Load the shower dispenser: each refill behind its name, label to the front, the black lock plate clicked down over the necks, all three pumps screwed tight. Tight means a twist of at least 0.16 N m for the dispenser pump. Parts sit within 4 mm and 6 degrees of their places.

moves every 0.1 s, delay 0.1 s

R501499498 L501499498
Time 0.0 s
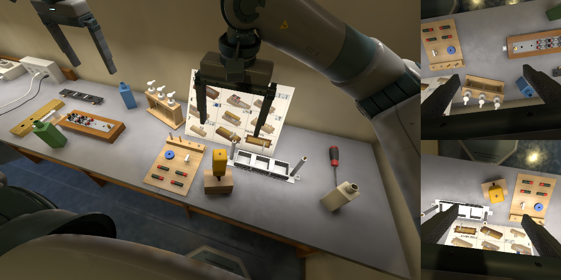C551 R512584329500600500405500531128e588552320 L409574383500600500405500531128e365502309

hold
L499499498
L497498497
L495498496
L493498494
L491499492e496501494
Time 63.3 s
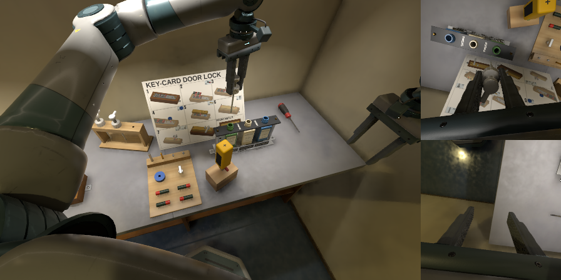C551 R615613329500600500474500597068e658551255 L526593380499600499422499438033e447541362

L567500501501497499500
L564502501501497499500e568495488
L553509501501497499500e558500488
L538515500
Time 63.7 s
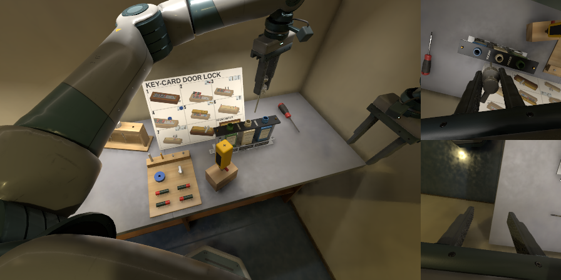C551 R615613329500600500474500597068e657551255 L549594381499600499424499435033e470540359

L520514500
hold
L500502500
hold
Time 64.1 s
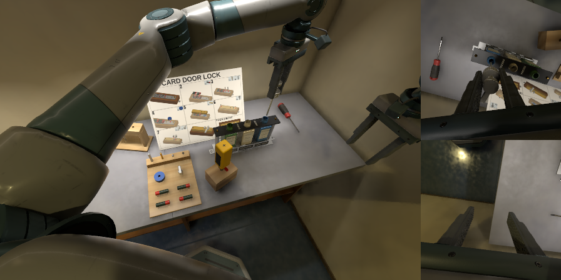C551 R615614330500600500474500597068e657551255 L556598381500600500425500434033e475542357

L499499499
hold
L498505499500498500500
L497515499501496501500
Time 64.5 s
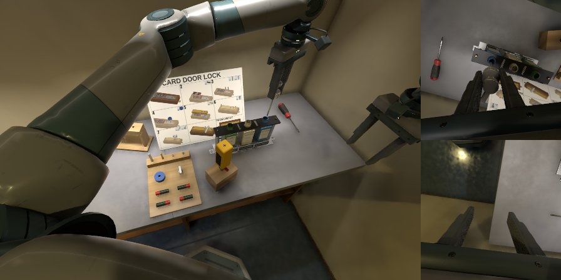C551 R615613330500600500474500597068e657551255 L557598381500600500425500434033e475542358

L496530500501496501500
L497544500500497500500
L498552499
L498556499e500532500
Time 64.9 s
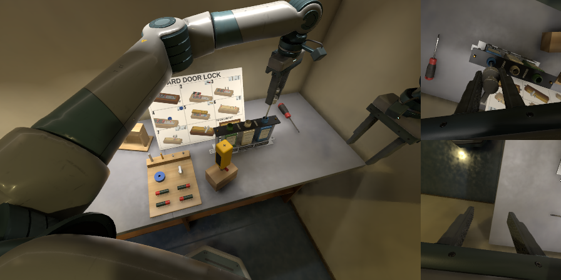C551 R615613330500600500474500597068e657551255 L556609381499600500428499431033e474550358

L498549499
L498537499
L499525499
L499519499
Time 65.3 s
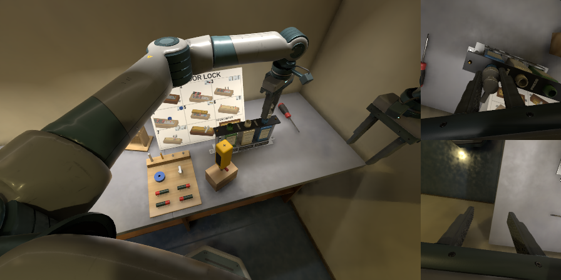C551 R615613329500600500474500597068e657551255 L556625381500600500428499431033e474558358

L499513499
hold
hold
hold
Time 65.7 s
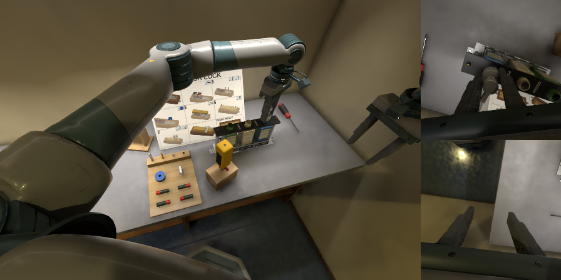C551 R615613330500600500474499597068e658551257 L557626382500600500428500431033e475558359

hold
hold
L498504499
L498499499
L498498499
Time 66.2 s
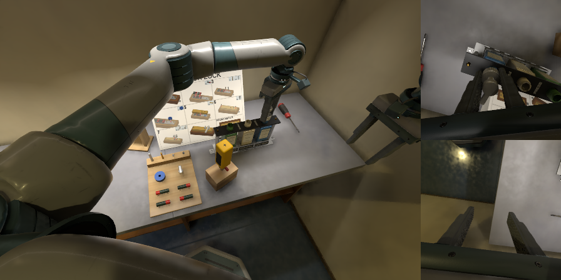C551 R615613330500600500474500597068e658551256 L556627382500600500428500431033e474559358

hold
hold
L498497499
L498496499
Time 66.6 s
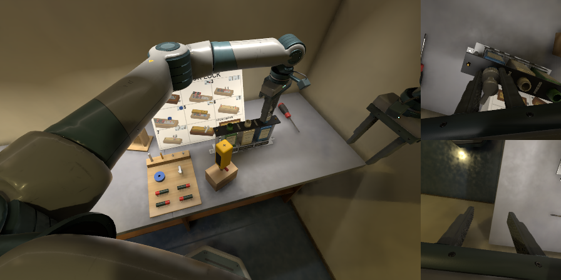C551 R615613330500600500474500597068e657551255 L556627381500600500428500431033e474558358

L498496499
L497497499
L497500499
L498503499
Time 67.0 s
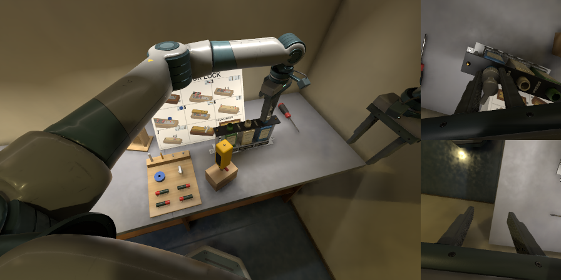C551 R615613330500600500474500597068e657551255 L556626381500600500428500431033e473558358

L498507499
L499509499
hold
hold
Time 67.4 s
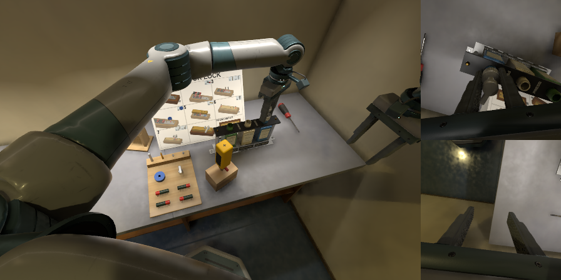C551 R615613330500600500474500597068e658551256 L556627382500600500428500431033e473559358

hold
L498503499
L498498499
hold
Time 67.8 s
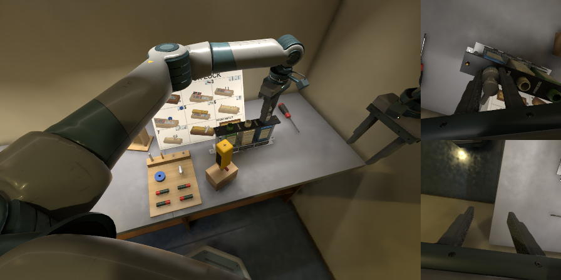C551 R615613330500600500474500597068e658551256 L556627382500600500428500431033e473559358

hold
hold
hold
L499498499
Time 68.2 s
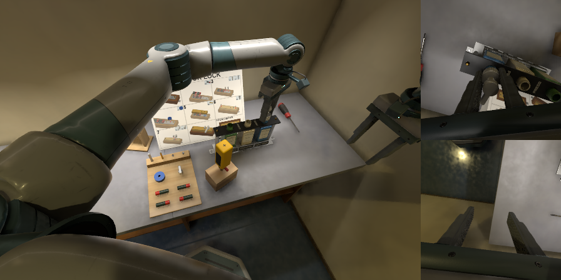C551 R615613330500600500474500597068e657551255 L555627381500600500428500431033e473559358

hold
L499500499
L499502499
L498503499
L498503499
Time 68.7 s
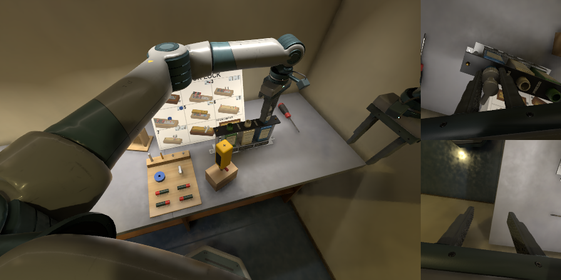C551 R615613330500600500474500597068e657551255 L556627381500600500428500431033e473559358

hold
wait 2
L498502500
L499502499501500500500
L498502498
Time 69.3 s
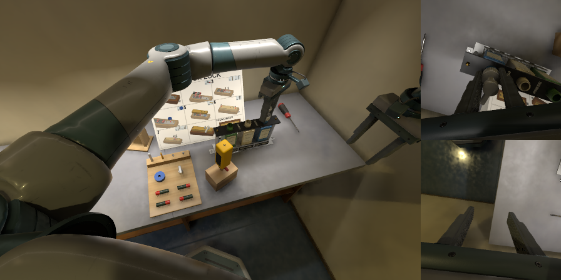C551 R615613330500600500474500597068e657551256 L556627381500600500428500431033e473559358

hold
L497502499
L497502501
hold
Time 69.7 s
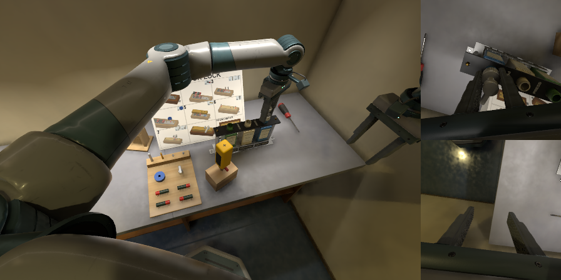C551 R615613330500600500474500597068e657551256 L556627381500600500428501431033e473559358

L498502500
L499502500
L499502501
hold
L500502500
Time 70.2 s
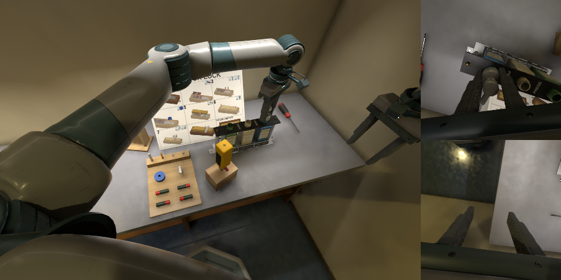C551 R615613330500600500474500597068e658551256 L556627382500600500428500431033e473559358

hold
L500502498
hold
L499502498
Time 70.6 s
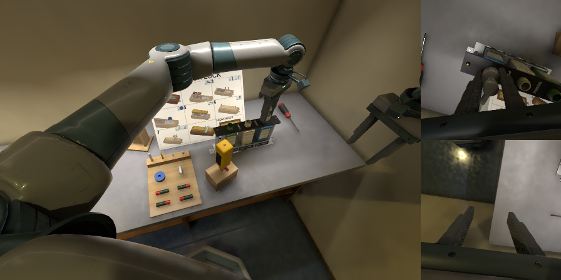C551 R615613330500600500474500597068e658551256 L556627381500600500428500431033e474559358

L498502497
hold
hold
L497502498
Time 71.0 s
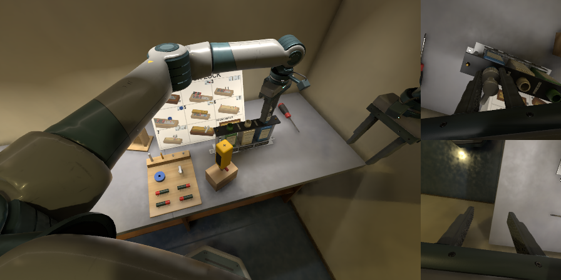C551 R615613330500600500474500597068e657551255 L556627381500600501428501431033e473559358

L496502498
L495502499
L498500500
L500500500
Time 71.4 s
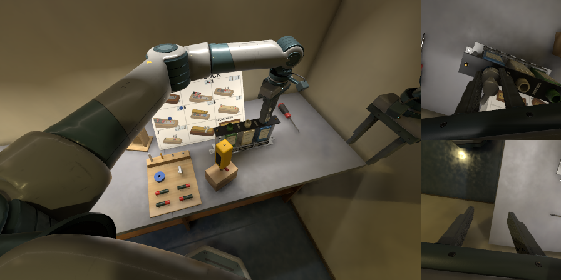C551 R615613330500600500474500597068e657551255 L555628381500600501428500431033e472559358

L501501499
L500502499
L499502499
L498502499
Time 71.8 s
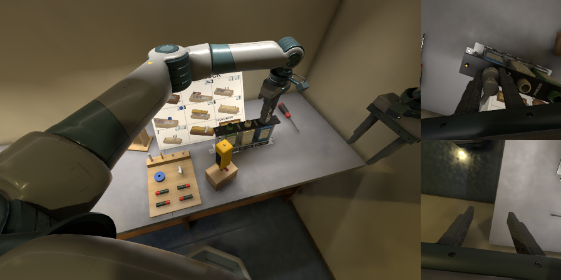C551 R615613330500600500474500597068e657551255 L556629381500600500428500431033e473560358

L498503499
L498503499
L499503499
L499502499
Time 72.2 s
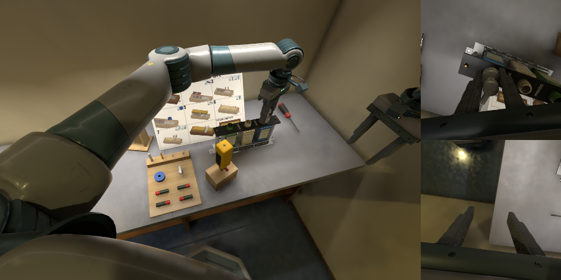C551 R615613330500600500474500597068e657551255 L556629381500600501428501431033e473561358

L499503500
L498504500
hold
L498503500
L498502500500500500500
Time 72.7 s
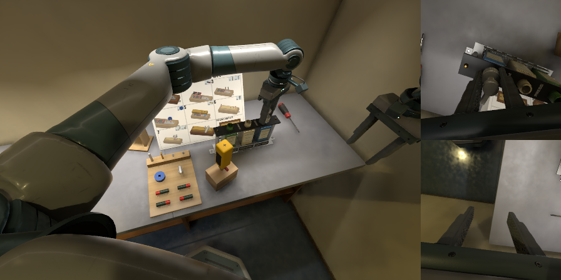C551 R615613330500600500474500597068e657551256 L556630381500600501428500431033e473561358

hold
L499499500
hold
hold
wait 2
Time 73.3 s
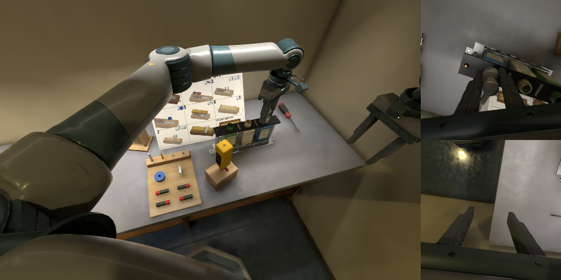C551 R615613330500600500474500597068e657551256 L556629381500600501428500431033e473561358

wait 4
L498499499500522500500
L499499499500543500500
L499499499500559500500
L499499499500563500500e503498499
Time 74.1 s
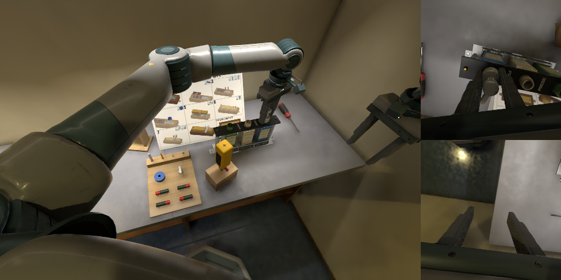C551 R615613330500600500474500597068e657551255 L556629381500600501411500455033e473561358

L498499499500565500500
L498499499500565500500
L498499499499566500500e505497500
L498499499499566501500
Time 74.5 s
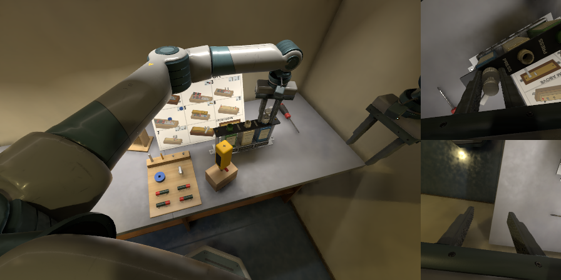C551 R615614330500600500474500597068e657551255 L556630381501600501404500529033e473560358

L498499499499566501500
L498499499500566501500e504499498
L498499499500565501500
L498499499500565501500e505497498
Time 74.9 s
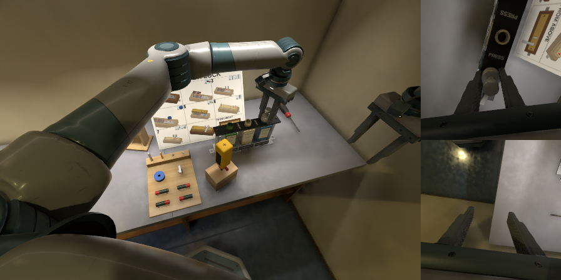C551 R615613329500600500474500597068e657550255 L556629381500600500453500588033e473559358

L498499499500566501500
L498499499500566501500
L498499499500566501500e504498498
L498499499500563501500
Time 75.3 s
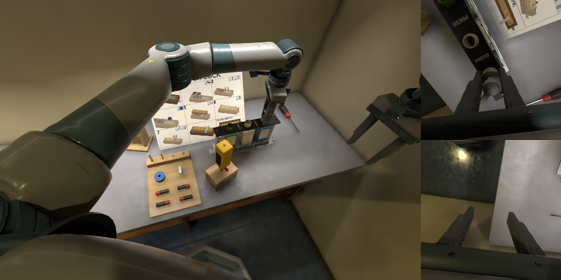C551 R615613329500600500474500597068e657551255 L556630381500600500528500596033e473558358

L498499499500551501500
L498499499500538501500
L498499499500528501500
L498499499500524501500
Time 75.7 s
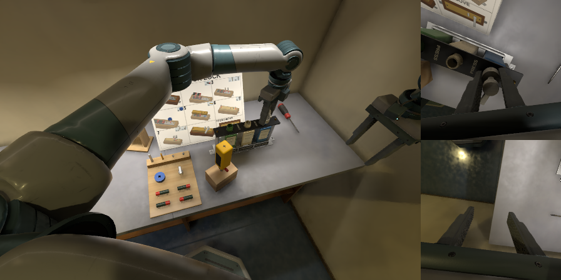C551 R615614329500600500474500597068e657551255 L556631381499600500576500565033e473559358

L498499499500522501500
L498499499500522501500
L498499499500521501500e505497499
L498499499500521501500
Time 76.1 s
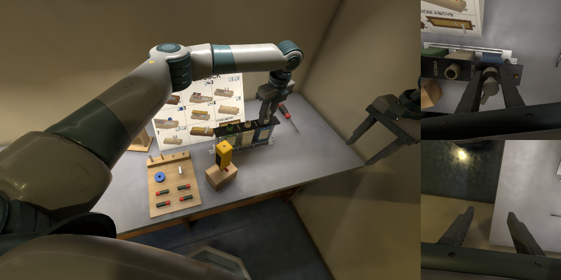C551 R615614329500600500474500597068e657551255 L556631381499600500590501543033e474559358

L498499499500522501500
L498499499500522501500
L498499499500522501500
L498499499500521501500
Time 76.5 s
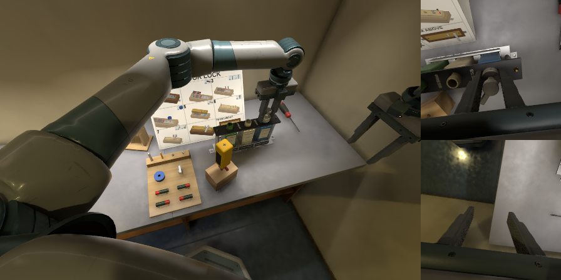C551 R615612329500600500474500597068e657550255 L556629381499600500598501518033e474556358

L498499499500522501500
L498499499500522501500
L498499499500522501500
L498499499500521501500
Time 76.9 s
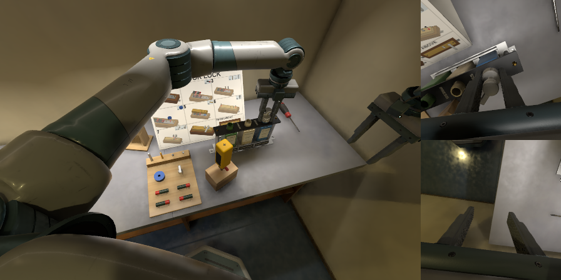C551 R615613330500600500474500597068e657550255 L556629381499600500600501492033e474557358

L498499499500521501500e503498498
L498499499500524501500
L498499499500536501500
L498499499499550501500
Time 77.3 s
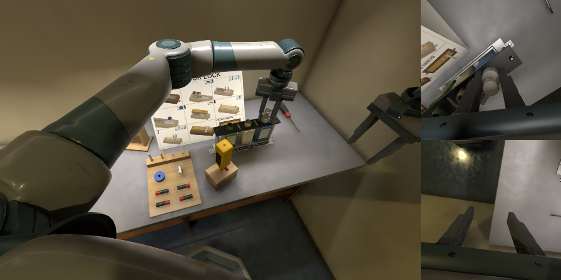C551 R615613330500600500474500597068e657551255 L556630381499600500594501466033e474557358

L498499499499560501500e501499498
L498499499499560501500
L498499499500544501500
hold
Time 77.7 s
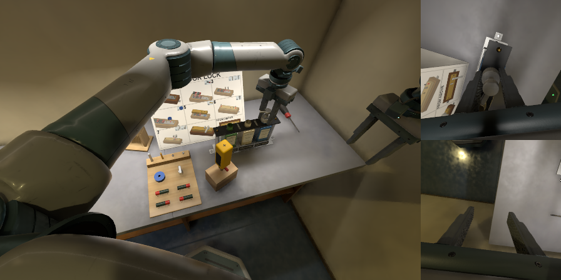C551 R615613329500600500474500597068e657551255 L556630381499600500553501415033e474557358

hold
hold
hold
hold
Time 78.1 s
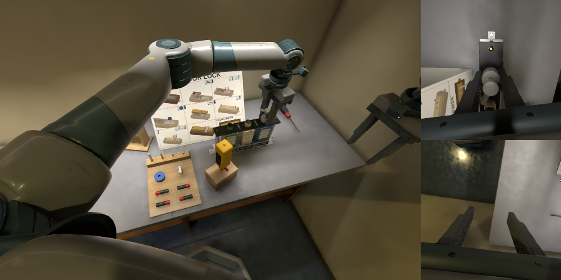C551 R615613329500600500474500597068e657551255 L556630381499600501542501409033e474557358

hold
hold
L496499500
hold
hold
L497499499
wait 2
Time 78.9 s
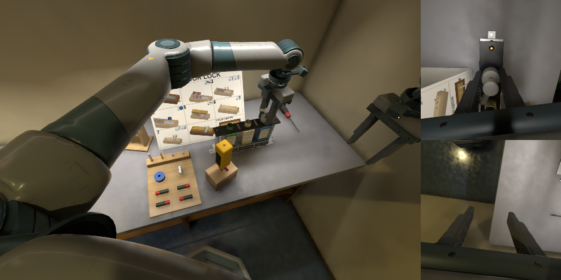C551 R615613329500600500474500597068e657551255 L555630381499600501542501409033e473557358

L497499499500501500540
hold
hold
hold
L499499499500490500500
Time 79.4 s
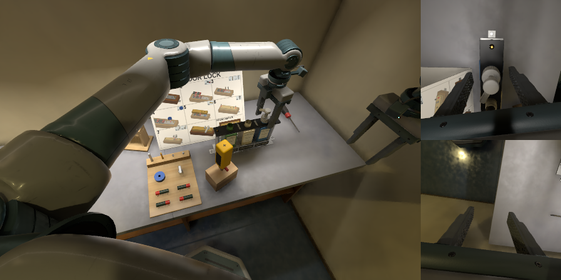C551 R615613330500600500474500597068e658551255 L555630381500600500541501409073e473557358

L499499499500468500500e505499499
L498499499501448500500
L498499499501436500500
L499499499501432500500
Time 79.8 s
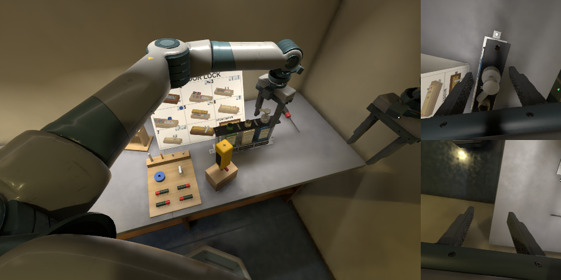C551 R615613329500600500474500597068e657551255 L555630381499600501573501432073e473556358

L499499499500431500500e503503498
L499499499500430500500
L499498499500430499500
L498499499501430500500e503502499
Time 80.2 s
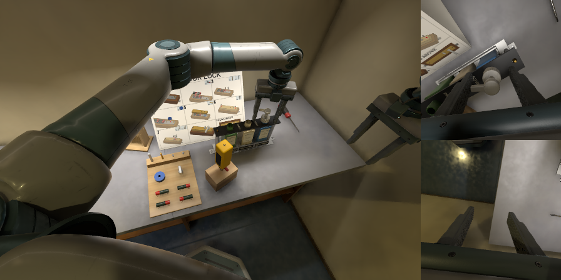C551 R615613330500600500474500597068e657551255 L555630381499600500600501507073e473558358

L498498499501431500500
L499498499500431500500
L499498499500431499500e501503499
L499499499500430499500
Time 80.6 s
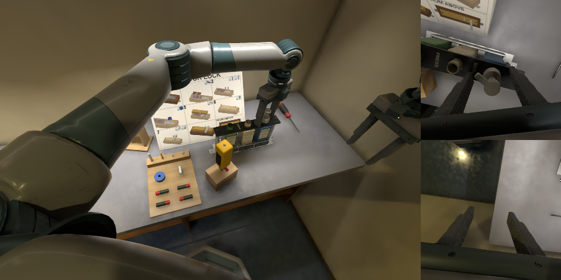C551 R615613330500600500474500597068e657550255 L555630381499600500563501578073e473558358

L498499500501430500500e501501499
L499500499500431500500
L499499499500431500500
L499498499500431500500e504501499
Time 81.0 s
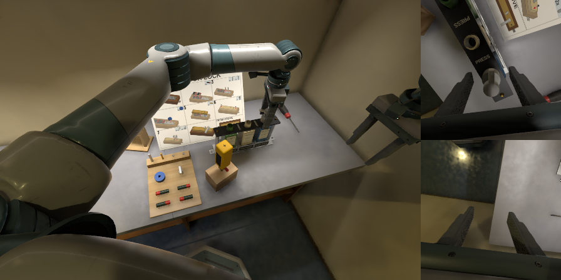C551 R615613329500600500474500597068e657551255 L555630381500600500486500599073e473559358

L499498499500430500500
L498499499500430500500
L499499499501430499500
L498499499501431499500e502502500
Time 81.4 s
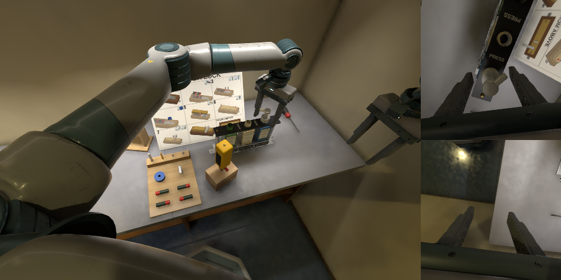C551 R615613330500600500474500597068e657551255 L555630381500600500418500557073e473560358

L498499499500431500500
L498499500500431500500
L499499499500430499500
L499499499500430499500e502505499
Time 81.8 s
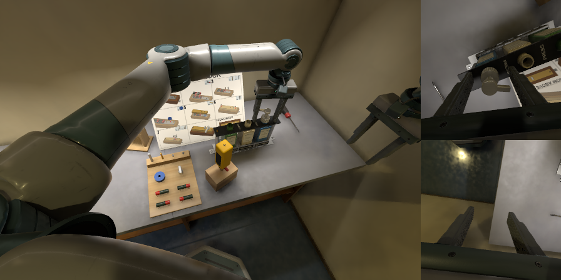C551 R615613330500600500474500597068e657551255 L555630381500600500402500479073e473561358

L499498499501430499500
L498498499500431500500
L498499499500431500500e503505498
L498499499500441500500
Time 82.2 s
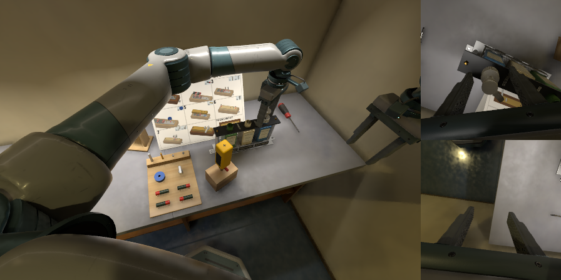C551 R615613330500600500474500597068e657551255 L555630381500600501449500414073e473562358

L499499499501462500500
L499499499
hold
L499499499500499499460
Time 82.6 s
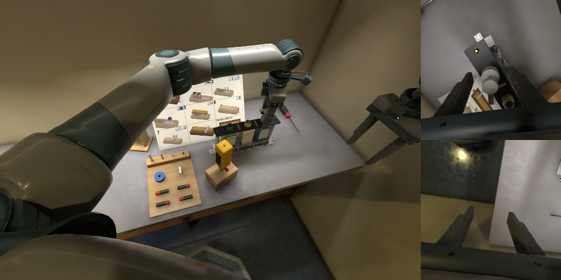C551 R615614330500600500474500597068e657551255 L555630381499600501490501401073e473563358

L498499499500500499460
L498499499500500500460
L498499499500500500487
hold
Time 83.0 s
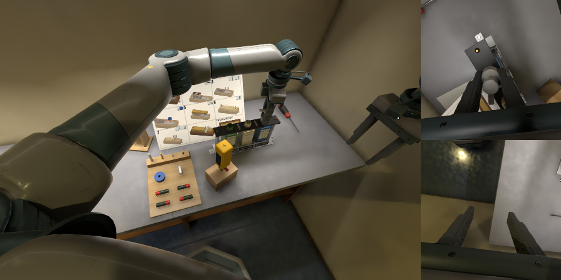C551 R615614329500600500474500597068e657551255 L555630381500600501490501400033e473563358

hold
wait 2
L499499499500523500500
L499499499500546500500e504496500
L498499499500563501500
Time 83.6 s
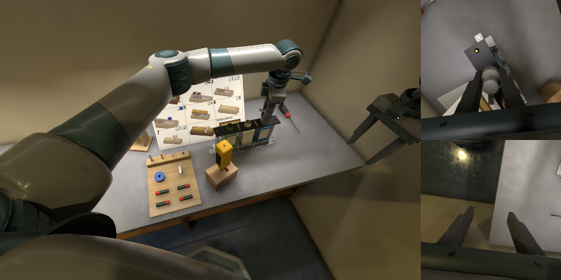C551 R615614329500600500474500597068e657551255 L555630381500600501477501403033e472562358

L498500499500568501500
L498500499500569501500e503497499
L498500499499570501500
L498500499499570501500
